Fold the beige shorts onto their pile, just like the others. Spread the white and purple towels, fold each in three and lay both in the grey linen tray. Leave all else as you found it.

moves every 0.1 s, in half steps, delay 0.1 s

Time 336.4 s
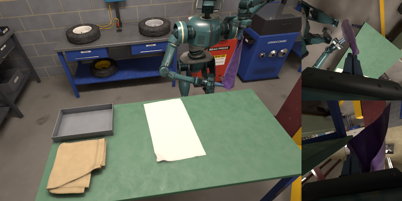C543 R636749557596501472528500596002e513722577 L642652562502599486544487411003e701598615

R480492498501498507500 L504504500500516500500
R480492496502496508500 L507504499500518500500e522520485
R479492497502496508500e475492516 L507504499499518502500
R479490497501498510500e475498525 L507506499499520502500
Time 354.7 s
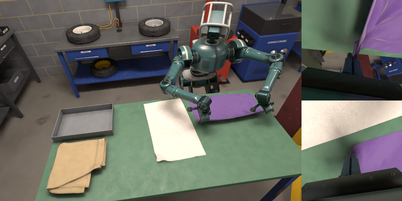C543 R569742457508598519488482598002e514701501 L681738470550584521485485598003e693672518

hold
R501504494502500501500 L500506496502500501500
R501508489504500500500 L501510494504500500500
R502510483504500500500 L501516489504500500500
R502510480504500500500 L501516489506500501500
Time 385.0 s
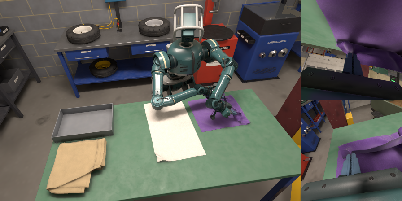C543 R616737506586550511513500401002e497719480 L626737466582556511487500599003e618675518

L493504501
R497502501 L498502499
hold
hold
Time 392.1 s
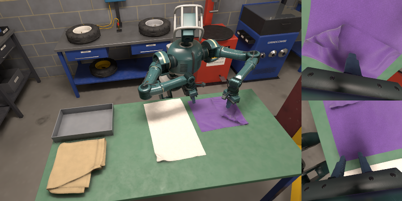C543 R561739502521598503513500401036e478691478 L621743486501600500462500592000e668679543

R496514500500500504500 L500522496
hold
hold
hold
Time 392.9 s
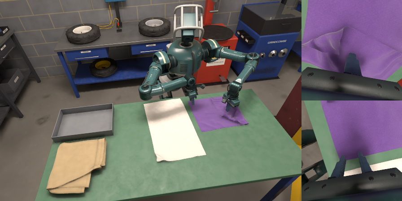C543 R560742502517598502514500401036e479692478 L621748483500600501462500592000e667682541

L499500481
L497500480
L496502477
L497502476
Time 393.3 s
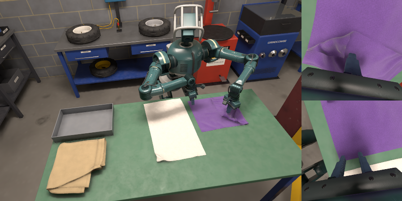C543 R560742502517598502514500401036e479692478 L621748478500600501462500592000e664682539

L496500475497502501500
L495500477
L493500476
L494500474
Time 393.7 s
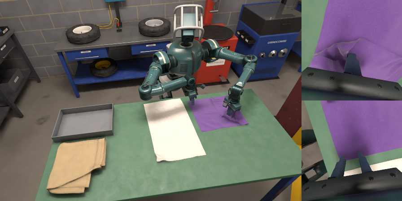C543 R560742502517598502514500401036e479692478 L620748473500600500462500593000e661683536

L493500471
L493500471497500501500
L489500471495500502500
L489500471493500501500
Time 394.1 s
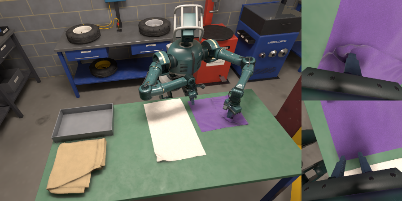C543 R560742502517598502514500401036e479692478 L619748467499600498462501593000e657684532

L486500472493500501500
L486500472495500502500
L484500471495500502500
L484500471495500502500
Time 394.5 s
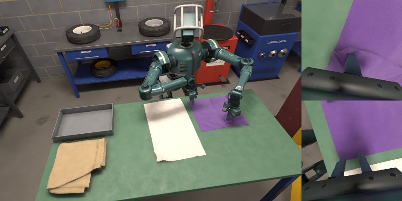C543 R560742502517598502514500401036e479692478 L616748460498600494462505592000e653685529

L484500471495500502500
L483500472493500501500
L483500472493500501500
L483500472495500502500
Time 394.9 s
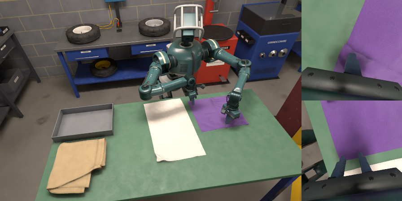C543 R560742502517598502514500401036e479692478 L612748454498599489462509592000e648686526

L484500471
L484498471
L485498473
L486500476
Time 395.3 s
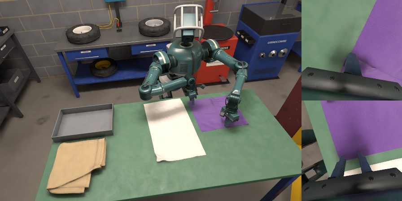C543 R560742502517598502514500401036e479692478 L608748448497599488462510592000e642687523

L485500482
L485496490
L485492494
L486488497
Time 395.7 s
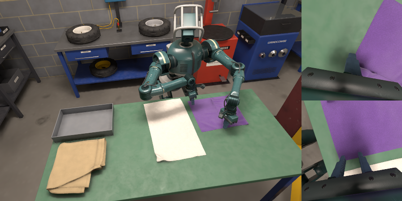C543 R560742502517598502514500401036e479692478 L606748445497599488462510592000e636687520

L488484498
L490480497
L490480497
L489480499
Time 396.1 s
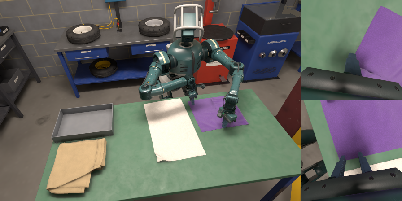C543 R560742502517598502514500401036e479692478 L603744444497599488462510592000e633686520

L491480500
L494482499
L496490498
hold
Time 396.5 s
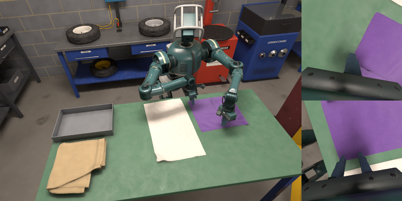C543 R560742502517598502514500401036e479692478 L601740443497599488462510592000e632684519

hold
L492500502502502501510
L482500504502504501508
R499502502 L476500503502506501500
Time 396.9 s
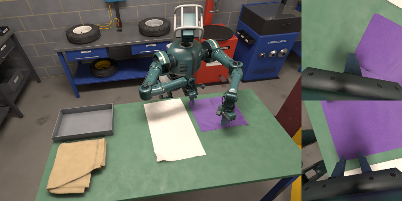C543 R560742502517598502514500401036e479692478 L600740444497599488463510592003e631683519

L475500504503506499505
R499502502500502500500 L473502503503506499500
L470502504504508502509
R498502504 L468502505504508502500
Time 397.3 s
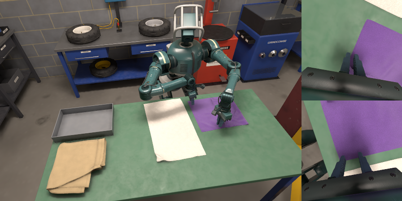C543 R560743502518598502513500401036e479692478 L594740444496599490468508594015e627684518

L467502507504508500505
R500504504 L465502506504508500500
L465502506504510500506
R499504502 L464504507504510502500
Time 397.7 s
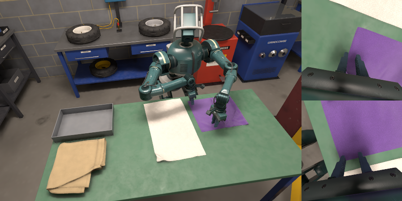C543 R560743503517598502513500401036e479693478 L586740446495600494474505596026e622684517

R499504502 L464504507504508502504
R498504504 L465504506503508499500
R500504504 L464504507503508499500
R499506502 L464508507504508497500
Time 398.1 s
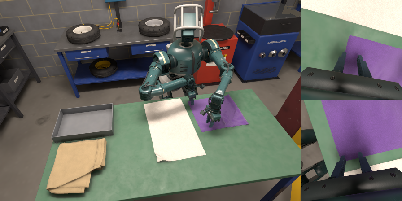C543 R560744504517598502513500401036e479693478 L578741447494600497481502598032e616685516

R499506502 L465510506504508497504
R498506504 L469514506502506496500
R498508504 L477516505501506498500
R499510502 L486518504501504498500
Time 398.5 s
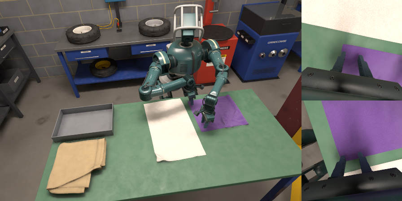C543 R559745504518598502513500401036e479694478 L572743448496600499485500599036e608686516

R500512500 L493520501
R500512500 L496520500
R502510501 L499518502
R502506501 L500512500
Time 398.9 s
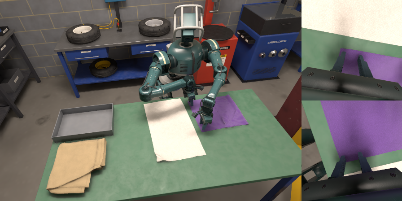C543 R559748505517598502513500401036e479695478 L570748449497600500487500599036e605689516

R500502500
hold
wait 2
R500502500 L500502500
R502506501 L500504500
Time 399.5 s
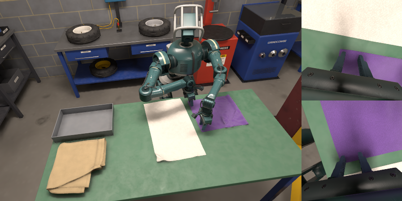C543 R559748505517598502513500401036e479696478 L570749449497600500487500599036e605690516

R502506501 L500508500
R500506500 L500508500
R500506500 L499506502
R500506500 L500508500
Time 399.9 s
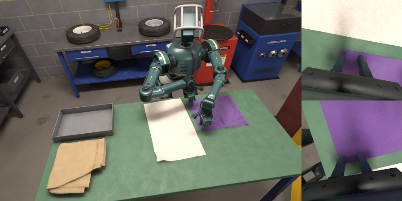C543 R560750505518598502513500401036e479696478 L570750449497600499487500599036e605690516

R500508500
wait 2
R500506500 L500506500
hold
R500506500499502502496 L500506500500502500496
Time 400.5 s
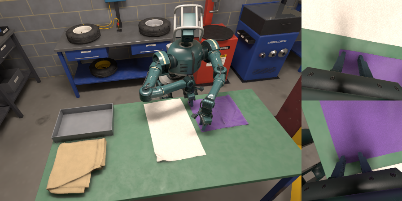C543 R560750505518598502513500401036e479697478 L570750449497600499487500599036e605690516

R501506498 L499506502
R500506496500500500496 L500508504502500501492
R501506494
R499506493500500500495 L501506503500500500497
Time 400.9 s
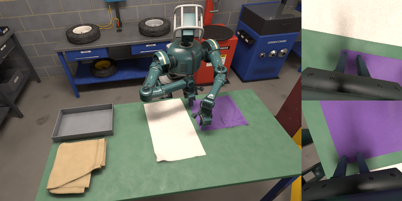C543 R560750505517598502512500401028e479697478 L569750449496600500487500599027e606690516

R499506493 L500506504
R500506496500500500496 L500508504500500500495
R501506494 L499508506
R499506493500500500496 L500506504502500501496
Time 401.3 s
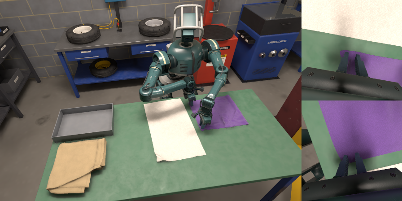C543 R560750504518598502513500401020e479697478 L569750450497600499488501599020e608690516

L500506504
R500506496499500502495 L500508504500500500496
R500506496 L500508504
R498506495500500500497 L500508504503500499497
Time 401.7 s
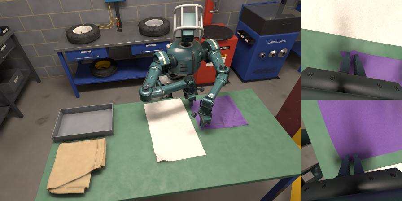C543 R560750503517599502513500401011e479696478 L569750451496600499488501599012e609690516

R499506493 L500506504
R501506494500500500497 L500508504500500500497
R501506494 L499508506
hold
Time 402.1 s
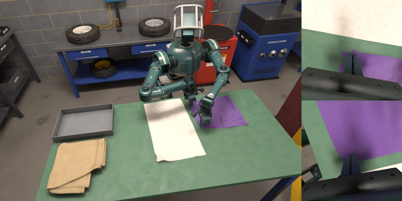C543 R560750502518598502513500401002e479696479 L569750452497600499488501599003e610689516

R499506493 L500508504
L500508504
L500508504
hold
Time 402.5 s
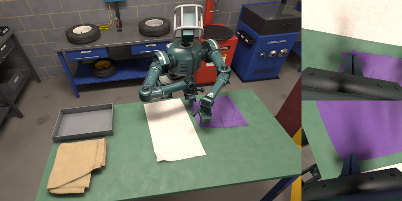C543 R560750501518598502513500401002e478696479 L569750453497600499487501599003e611689516

hold
R499508497
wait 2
R501500498501502507500 L502500501502500505500
R501494498499502513500 L502494501501500510500
R504486500498500517500 L503486499499500513500
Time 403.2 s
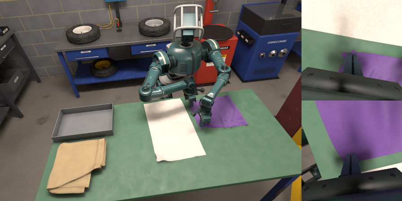C543 R560750501517599502513500401002e480696478 L569750453496600499488501599003e613689516

R504480502497500519500 L502478501499500518500
R504478502498500520500 L504476502498500520500
R504480500499500522500 L506480501498500520500
R505482503498500524500 L504482502498500520500
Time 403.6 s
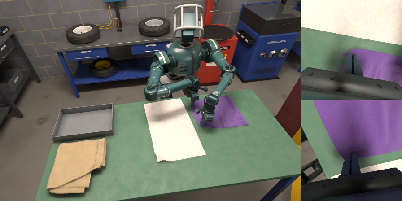C543 R561746501502600500512500401002e489692476 L570746453483599498487499599003e620689517

R505484503497500526500 L504484502497500521500
R505486503497500526500 L504484500497498526500
R507486504496498528500e564466501 L508486502497498526500
R507486504496498528500e563450505 L508486502497500526500
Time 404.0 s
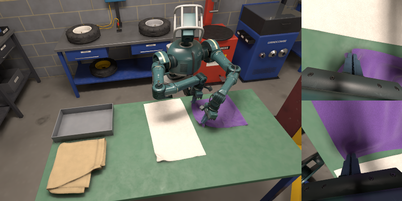C543 R562742501483599498512501401002e501688474 L571742453467594496487499599003e629690518

R507486504496500528500e563452510 L505486503496500528500
R507488504496500528500e561454513 L506486501496500528500
R507488504498500529500e561454518 L508486502496500528500
R508488502498500529500e559458521 L508486502497500526500
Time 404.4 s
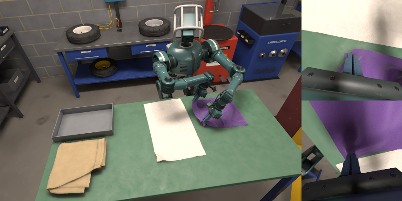C543 R564739502462593495512500401002e515678476 L572739454449586494487499599003e638695522

R508488502497500526500e562464525 L508488502497500526500
R507488504497500526500e558466527 L508490502497500526500
R507490504497498526500e557470529 L510490503497500526500
R507492504496498523500e553472532 L509492505498500524500
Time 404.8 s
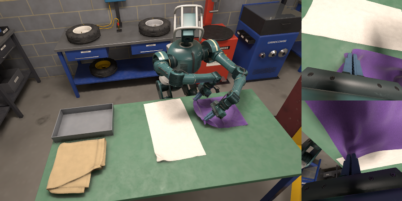C543 R565736502446584494512501401002e528669481 L574736454435575492487499599003e645701525

R507494504496500523500e551476532 L508492502497500521500
R507494504497500521500e548480533 L508494502498500520500
R508496502497500519500e544484531 L508496502497500519500
R507496504498500517500e537490527 L507496504498500517500
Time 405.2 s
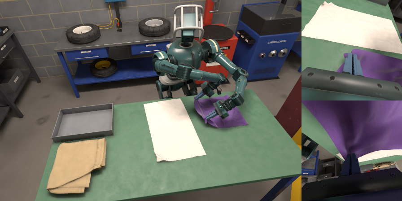C543 R567734503430571492512500401002e539664488 L576734455422561491487499599003e649707529

R505498503499500513500e530498521 L505496503499500513500
L504498502498500508500
R500500500499500502500
L500500500500500500500
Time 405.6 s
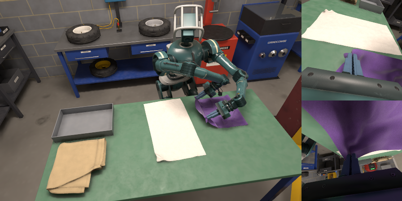C543 R568734503424564491512501401002e545663493 L577733456416553489487499599003e650711531

hold
hold
B501503500
B502508500
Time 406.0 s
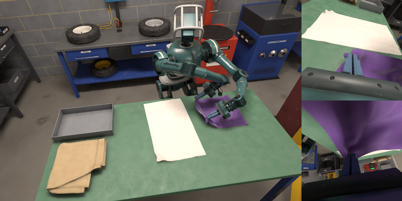C543 R568734504424564491512500401002e546663493 L577733456416553489487499599003e650711531

B503514500
B505520500
L500500500 B506524500
B507528500
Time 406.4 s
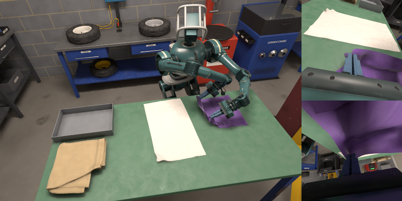C543 R573734504424564491512500401002e551663494 L583733456416553489487499599003e656711532

B508532500
B509534500
B509535500
B509535499
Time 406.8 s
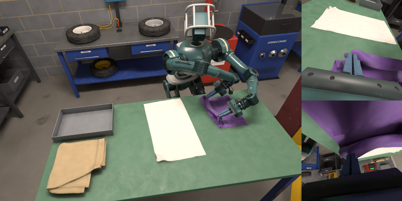C543 R590734506424564491512500401002e565663495 L599733458416553489487499599003e670711533

B509535499
B508533500
B508530500
B507526500
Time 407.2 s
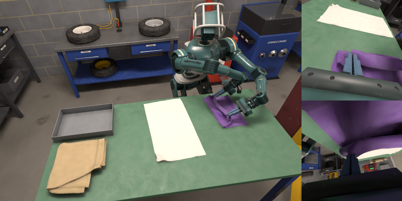C543 R603734508424564491512500401002e581663497 L612733460416553490487499599003e685711535

B506522500
B504518500
B503513500
B501506500
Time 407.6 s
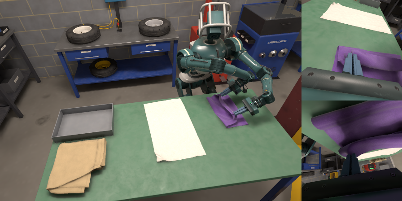C543 R614734509424564491512500401002e591663498 L623733461416553490487499599003e696711536

hold
hold
hold
hold
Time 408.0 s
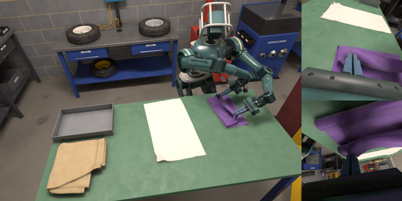C543 R615734509424564491512500401002e593663499 L624733461416553490487499599003e697711537

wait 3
R504504500 L504504500499500502500
R511506501 L509506500
R514508503499500502500 L512508502500500504500
R516510504 L514510503500500504500
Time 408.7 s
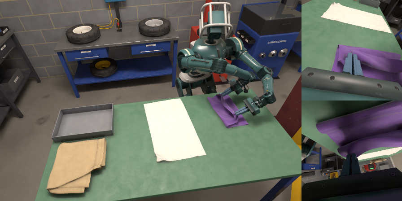C543 R616734510424564491512500401002e594664499 L625734462415552489487499599003e698711537

R516512504501500503500 L517512502500500504500
R519512503 L517512502499500506500
R520512504499498502500 L519514503499500506500
R520514504499498502500 L519514503497500505500
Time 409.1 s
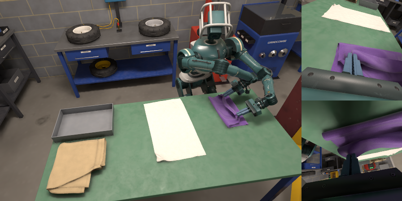C543 R620737510423563491512500401002e598667501 L628736462413549489487499599003e699714539

R520514504 L519514503500500504500
R520512504 L519514503500500504500
R520512504 L520512502500500504500
R520512504 L517512502500500504500
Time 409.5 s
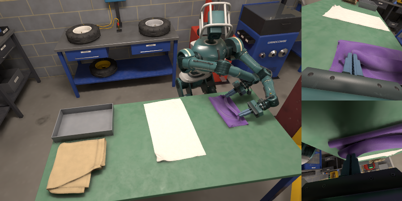C543 R625740511422562490513500401002e602670503 L633740463411545489487500599003e700717541

R519512503 L515512502
R516510504 L515512502499500502500
R514508503 L514510503499500502500
R511508501 L510508503
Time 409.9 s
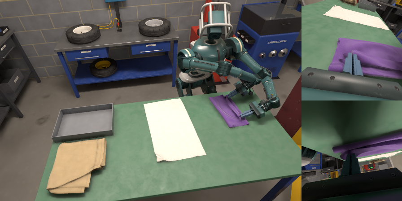C543 R629742512422562490513500401002e605674506 L636742463410543488487500599003e701719543

R506506501 L506504501
hold
L500500500499500502500
hold
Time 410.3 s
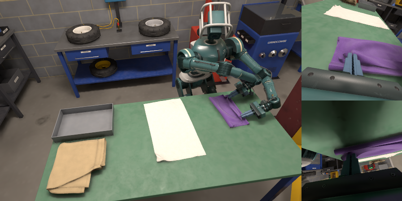C543 R630743512422562490513500401002e607675507 L638743464410543488487500599003e702719543

hold
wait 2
R496494498501500503500 L496494500
R492488498 L494486499
R488484498 L492482498
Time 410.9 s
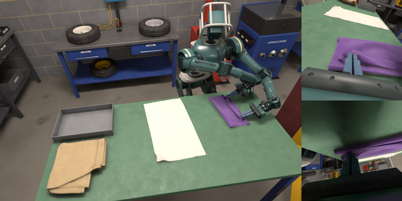C543 R630742512422562490513500401002e606675507 L637743464410542488487500599003e702719544

R488482498499500502500 L489480499
R488482498 L489480499
R487482499499500502500 L489478499
R485482498501500503500 L488476498
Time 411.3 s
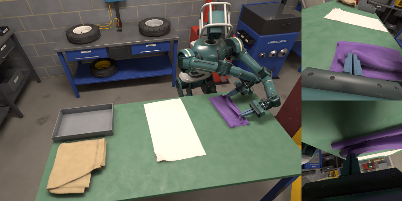C543 R627739512421561490513500401002e604672505 L635738463410542488487500599003e702718543

R483480498501500503500 L486476497
R481480497499502502500 L486478497501500503500
R481480497498502504500 L485476498
R481480497500500504500 L483474498
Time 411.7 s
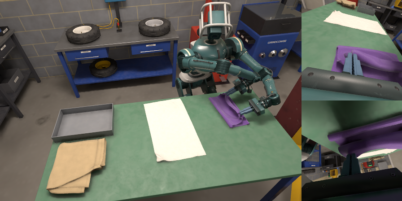C543 R623735511420559490512500401002e601668504 L632733463410542488487500599003e701716541

R479478497 L481474497
R477478496501500503500 L480476498
R477478496e485474498 L480476498
R477478496498500504500e486472501 L480474496499500502500
